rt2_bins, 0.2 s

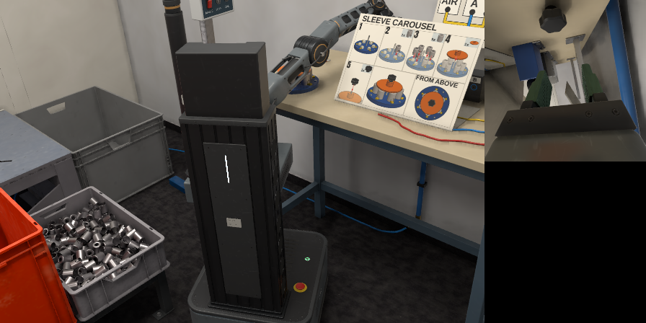R 511 -486 960, -28 -71 -64, 91 -41 7, 50. Base. Camera -1342 -443 1543, 82 29 -50, 28 -96 -9

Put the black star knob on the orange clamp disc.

0 124 119 109 126 140 128 118 128 128 128
